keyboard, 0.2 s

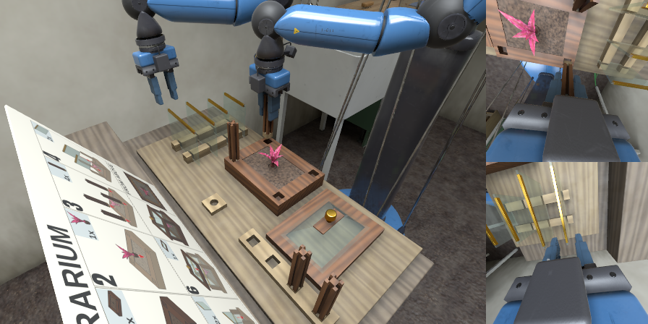R -213 361 674, 9 99 -12, -79 0 -62, 33. L 61 387 630, 4 100 3, -62 0 79, 23. Base. Camera 540, -1 67 75, 100 2 0

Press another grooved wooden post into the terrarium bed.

L> f10 x23
